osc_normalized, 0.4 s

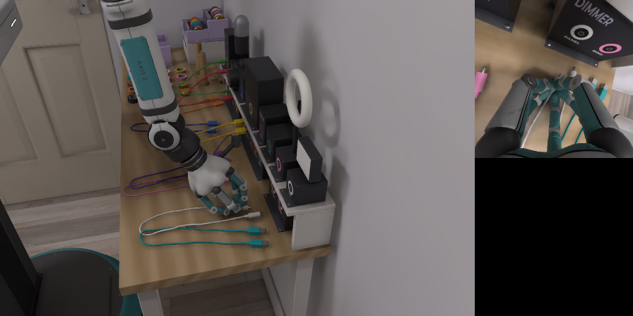R 609 -204 17, 54 -15 -83, -51 -84 -18, 10, tips 0 -13 144, 11 -4 144, 8 10 143, -6 12 144, -12 -5 144. Base. Camera 469 -896 682, 16 78 -60, 97 -22 -2

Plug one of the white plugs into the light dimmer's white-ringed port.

[-0.002, 0.001, 0.037, -0.025, -0.077, -0.001, 1.00, 0.000, 0.000, 0.000, 0.000, 0.000, 0.000, -0.008, -0.007, -0.002, 0.002, -0.008, -0.008, 0.007, 0.002, 0.002, 0.000, 0.000, 0.000]
